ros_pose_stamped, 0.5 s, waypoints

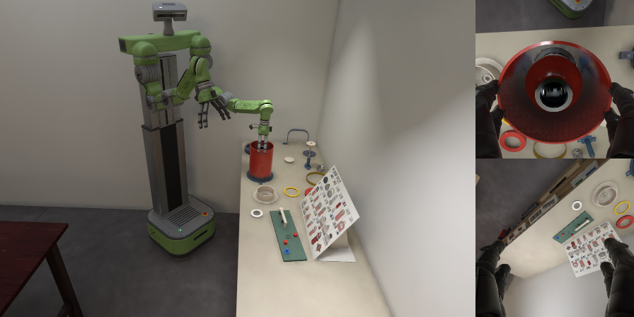R 637 -226 539, 41 -2 -91, 0 100 -2, 126, tips 18 -74 147, 18 74 147, -18 74 147, -18 -74 147. L 576 239 218, -3 -1 -100, -59 81 1, 126, tips 19 76 144, 18 -77 144, -18 -76 145, -18 76 145. Base. Camera 1579 -1144 1086, -57 66 -49, 75 67 2
right_pose: {position: {x: 0.6373, y: -0.2257, z: 0.5389}, orientation: {x: 0.000, y: 0.978, z: -0.010, w: 0.209}}
right_gripper: {position: 0.1261}
right_thumb: {thumb_x: 0.0184, thumb_y: -0.0738, thumb_z: 0.1467}
right_index: {index_x: 0.0184, index_y: 0.0737, index_z: 0.1467}
right_middle: {middle_x: -0.0184, middle_y: 0.0737, middle_z: 0.1467}
right_ring: {ring_x: -0.0184, ring_y: -0.0737, ring_z: 0.1467}
left_pose: {position: {x: 0.5765, y: 0.2388, z: 0.2176}, orientation: {x: 0.307, y: -0.951, z: 0.002, w: 0.014}}
left_gripper: {position: 0.1261}
left_thumb: {thumb_x: 0.0185, thumb_y: 0.0763, thumb_z: 0.1445}
left_index: {index_x: 0.0184, index_y: -0.0765, index_z: 0.1444}
left_middle: {middle_x: -0.0184, middle_y: -0.0759, middle_z: 0.1449}
left_ring: {ring_x: -0.0184, ring_y: 0.0761, ring_z: 0.1448}
base: {forward: 0.0000, left: 0.0000, turn_left: 0.000}

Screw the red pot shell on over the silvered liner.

right_pose: {position: {x: 0.6370, y: -0.2263, z: 0.5390}, orientation: {x: 0.000, y: 0.978, z: -0.009, w: 0.208}}
left_pose: {position: {x: 0.5757, y: 0.2389, z: 0.1997}, orientation: {x: 0.306, y: -0.952, z: -0.001, w: 0.000}}
left_gripper: {position: 0.1216}
left_thumb: {thumb_x: 0.0159, thumb_y: 0.0382, thumb_z: 0.1505}
left_index: {index_x: 0.0214, index_y: -0.0206, index_z: 0.1494}
left_middle: {middle_x: -0.0164, middle_y: -0.0188, middle_z: 0.1499}
left_ring: {ring_x: -0.0164, ring_y: 0.0162, ring_z: 0.1488}
base: {forward: -0.0007, left: 0.0005, turn_left: 0.000}
